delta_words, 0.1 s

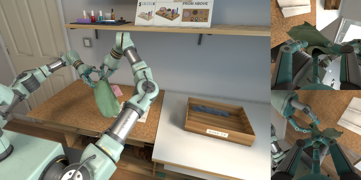R -172 331 772, -49 85 21, 78 53 -33, 0, tips 0 -4 148, 6 4 149, -9 7 149. L -228 398 811, 71 56 -43, 70 -64 31, 54, tips 0 35 147, 30 -17 147, -31 -18 146. Base. Camera 666, 0 47 88, 100 -1 0

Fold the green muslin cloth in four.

R right 0 open 7t500515492i482490488m519487488 L right 3 down 4 near 4 tipaway 0 close 6t500497500i497502500m503502500 B500500500
